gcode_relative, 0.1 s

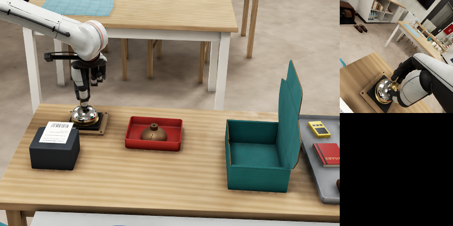R 512 181 99, 1 1 -100, -28 96 0, 31, tips 22 40 177, 34 92 178, 9 92 177, -14 57 94, -31 55 85. Base. Camera 864 -1222 887, -5 86 -51, 100 7 3

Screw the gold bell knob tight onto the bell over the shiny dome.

G91 G1 X0.6 Y-0.7 Z-0.1 A0.0 B0.2 C6.4 S30.6
